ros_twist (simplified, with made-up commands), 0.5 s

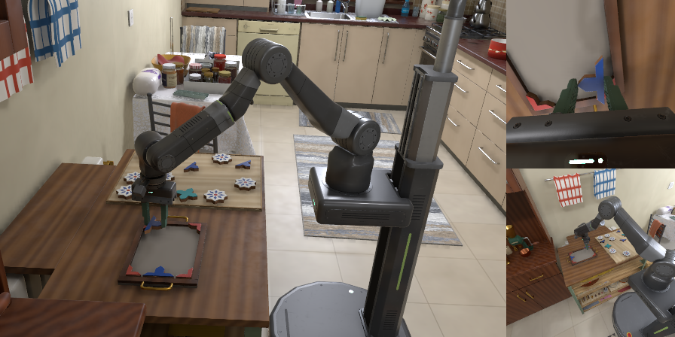R 647 268 55, 0 -1 -100, 99 -15 0, 38. Base. Camera 425 1395 787, -3 -90 -44, -100 1 5

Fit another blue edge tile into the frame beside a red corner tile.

twist: {linear: {x: 0.030, y: 0.058, z: -0.009}, angular: {x: -0.01, y: 0.00, z: 0.24}}
gripper: {position: 0.030}
cmd_vel: {linear: {x: 0.000, y: 0.000}, angular: {z: 0.000}}
